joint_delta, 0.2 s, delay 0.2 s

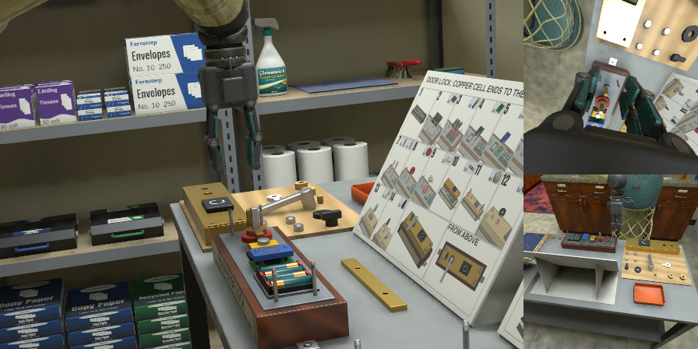R joints 111 39 73 120 -78 -78 -16, 609 -63 164, 0 1 -100, 100 8 1, 42. Torso joints 642. Camera 509 -1206 381, 12 97 -21, 99 -14 -8

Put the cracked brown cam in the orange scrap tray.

R484587467509460500427500 T501
